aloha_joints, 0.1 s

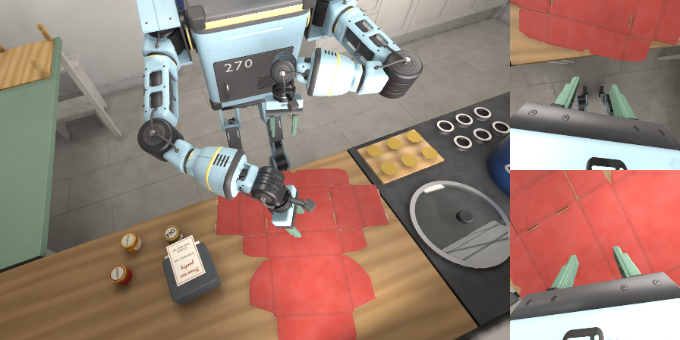R joints 87 16 -81 73 74 -62 -9, 584 -3 881, 19 37 -91, 89 -45 0, 65. L joints 97 21 -90 137 64 -98 100, 306 39 969, 27 -7 -96, -23 -97 0, 56. Torso joints 470. Base. Camera 866 -161 1629, -55 9 -83, 25 97 -6
[1.690, 0.364, -1.571, 2.390, 1.112, -1.709, 1.752, 0.51, 1.526, 0.283, -1.421, 1.266, 1.292, -1.082, -0.152, 0.59, 0.470, 0.000, 0.000, 0.000]

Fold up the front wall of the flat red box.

[1.650, 0.372, -1.650, 2.390, 0.984, -1.676, 1.763, 0.51, 1.492, 0.243, -1.427, 1.183, 1.287, -1.033, -0.199, 0.59, 0.470, 0.000, 0.000, 0.000]
